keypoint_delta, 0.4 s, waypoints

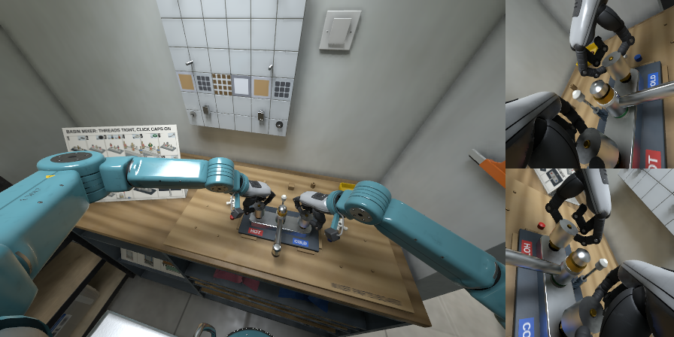R 169 480 292, 0 100 0, -52 0 86, 21, tips 16 22 107, 17 71 107, 7 45 63. L 20 479 329, 1 100 0, -86 0 -52, 21, tips 17 -22 106, 17 -71 108, 6 -45 63. Base. Camera 577, 0 67 74, 100 0 0

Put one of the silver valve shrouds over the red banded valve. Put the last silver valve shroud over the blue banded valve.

R500521500492500512507501486t502508497i501493499m500500500 L500521500513501507487501492t499494498i501508497m500500500
